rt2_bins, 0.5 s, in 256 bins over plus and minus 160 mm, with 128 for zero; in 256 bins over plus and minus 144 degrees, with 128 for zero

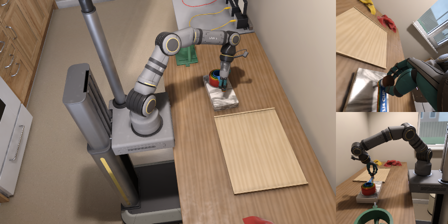R 450 142 128, 1 1 -100, -50 -86 -1, 22, tips 5 22 103, 20 56 105, 3 57 105. Base. Camera 187 -777 1131, -2 62 -78, 99 -10 -10

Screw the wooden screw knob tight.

0 128 128 128 128 128 128 103 132 116 129 127 142 128 128 139 128 128 128 128
